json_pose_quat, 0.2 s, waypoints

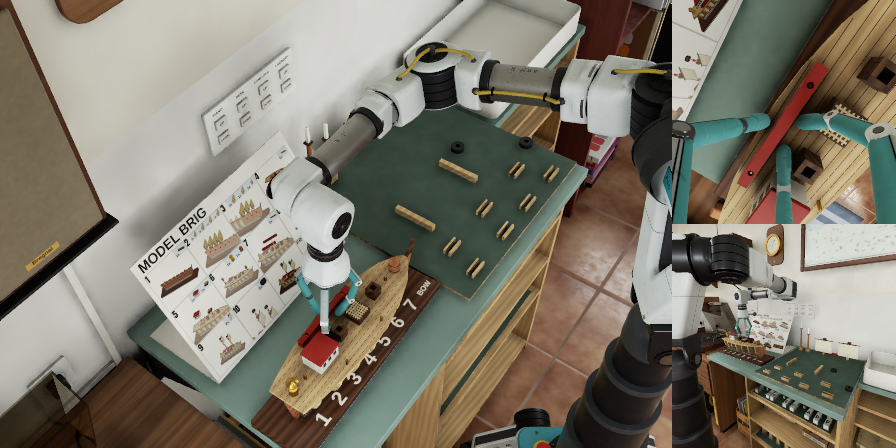R 567 -74 944, 5 -1 -100, -85 53 -5, 30, tips 0 -23 200, 18 11 199, -18 10 199. Base. Camera 458 686 2112, 7 -64 -76, -100 -4 -6
{"arm": {"position": [0.567, -0.074, 0.944], "rotation": [0.018, -0.487, 0.873, -0.016], "gripper": 0.030, "thumb": [0.000, -0.023, 0.200], "index": [0.018, 0.011, 0.199], "middle": [-0.018, 0.010, 0.199]}, "base": [0.000, 0.000, 0.000]}

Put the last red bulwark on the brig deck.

{"arm": {"position": [0.567, -0.073, 0.948], "thumb": [0.000, -0.023, 0.199], "middle": [-0.019, 0.010, 0.199]}}
